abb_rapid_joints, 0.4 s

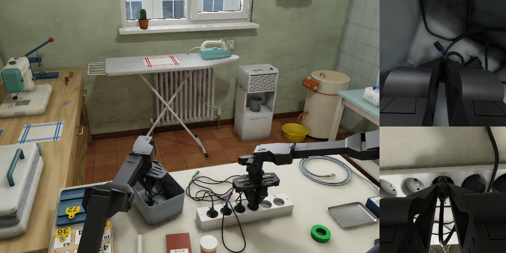R joints 47 29 81 0 70 51, 384 -117 52, 0 0 -100, 7 100 0, 13. L joints 28 53 39 0 87 159, 572 200 45, 2 0 -100, -76 -66 -1, 0. Camera -299 346 789, 83 -28 -48, -32 -95 1
T_ROB_R: MoveAbsJ [47.4,29.2,81.3,0.2,69.6,51.4], vmax, fine, tool0;
T_ROB_R: g_MoveTo 13.2;
T_ROB_L: MoveAbsJ [27.9,53.0,39.4,-0.2,86.7,158.8], vmax, fine, tool0;
T_ROB_L: g_MoveTo 0.0;

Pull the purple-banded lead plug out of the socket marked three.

T_ROB_R: g_MoveTo 3.2;
T_ROB_L: MoveAbsJ [27.9,53.2,39.1,-0.2,87.2,161.0], vmax, fine, tool0;
T_ROB_L: g_MoveTo 19.7;
